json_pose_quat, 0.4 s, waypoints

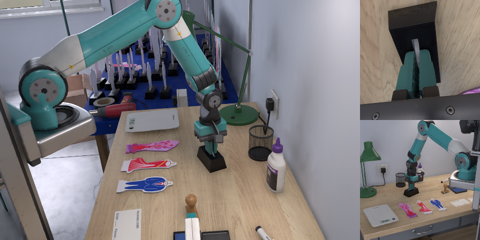R 644 -287 56, 0 0 -100, -91 42 0, 4. Camera -86 -912 686, 61 64 -47, 69 -72 -7
{"arm": {"position": [0.644, -0.287, 0.056], "rotation": [0.001, 0.538, -0.843, 0.000], "gripper": 0.004}}

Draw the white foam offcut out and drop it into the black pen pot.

{"arm": {"position": [0.644, -0.287, 0.061], "gripper": 0.006}}
